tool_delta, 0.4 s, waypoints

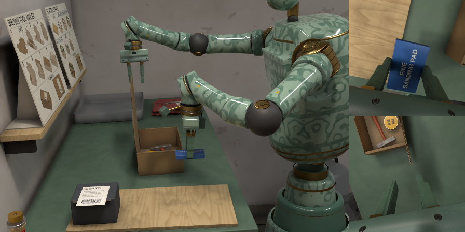R -170 380 1848, 3 98 -20, -100 2 -7, 34. L 21 520 1394, -7 100 -1, -2 1 100, 54. Base. Camera 641, -1 28 96, 100 5 0

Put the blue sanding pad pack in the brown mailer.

R500500500 L590632507500500496498 B500500500
